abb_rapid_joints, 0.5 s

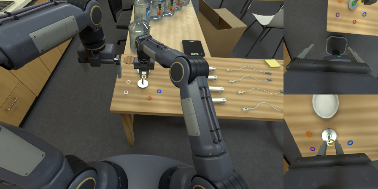R joints -23 71 -1 43 -18 75 29, 620 24 86, 0 -1 -100, 0 -100 1, 27. L joints -22 12 -3 92 -18 84 23, 412 171 307, 0 0 -100, 0 -100 0, 110. Torso joints 514. Camera 46 5 698, 58 3 -82, 6 -100 0
T_ROB_R: MoveAbsJ [-23.3,70.8,-1.2,43.3,-18.4,74.6,29.0], vmax, fine, tool0;
T_ROB_R: g_MoveTo 26.7;
T_ROB_L: MoveAbsJ [-22.2,11.7,-2.6,91.8,-18.5,83.9,22.8], vmax, fine, tool0;
T_ROB_L: g_MoveTo 110.0;
Set_torso [514.1];

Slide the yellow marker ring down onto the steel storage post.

T_ROB_R: MoveAbsJ [-23.6,71.4,-1.1,42.3,-18.3,75.0,29.2], vmax, fine, tool0;
T_ROB_R: g_MoveTo 24.2;
